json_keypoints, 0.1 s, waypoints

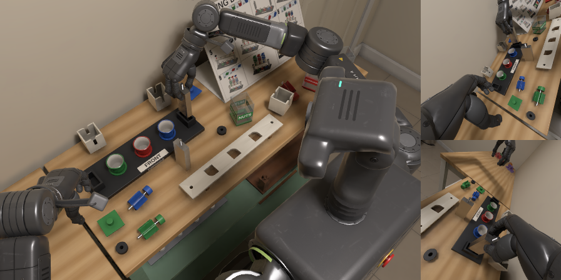R 558 -45 148, 0 0 -100, -2 100 0, 11, tips 15 34 124, 24 60 126, 6 60 125, -10 42 56, -22 41 51. L 401 340 216, -1 0 -100, -84 55 1, 57, tips 15 -11 124, 24 -82 125, 6 -83 125, -10 -40 66, -22 -39 59. Base. Camera -15 331 905, 43 -36 -83, -65 -76 -1
{"right": {"points": [558.9, -44.9, 267.7, 558.7, -60.3, 147.6, 558.0, -29.2, 147.7], "thumb": [15.3, 33.6, 123.8], "index": [24.1, 59.6, 125.6], "middle": [6.4, 59.7, 125.2], "ring": [-9.9, 41.9, 56.2], "little": [-21.7, 41.4, 51.1]}, "left": {"points": [401.7, 339.8, 335.6, 368.7, 360.7, 215.8, 432.8, 318.5, 215.4], "thumb": [15.4, -10.9, 124.4], "index": [23.9, -82.2, 125.1], "middle": [6.0, -83.0, 125.4], "ring": [-9.8, -39.9, 65.8], "little": [-21.5, -38.8, 59.5]}, "base": [0.0, 0.0, 0.000]}

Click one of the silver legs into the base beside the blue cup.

{"right": {"points": [558.6, -44.1, 268.8, 558.4, -54.6, 148.8, 558.1, -34.4, 148.7], "thumb": [22.1, 78.9, 95.6], "index": [19.5, 34.5, 112.9], "middle": [4.5, 34.9, 110.3], "ring": [-10.4, 41.4, 56.6], "little": [-21.4, 41.4, 51.1]}, "left": {"points": [401.2, 339.2, 336.1, 368.4, 361.8, 216.4, 432.9, 318.4, 215.8], "thumb": [15.4, -10.2, 124.4], "index": [23.9, -82.2, 125.0], "ring": [-9.9, -39.8, 65.7], "little": [-21.3, -38.8, 59.6]}, "base": [0.4, 0.6, 0.001]}
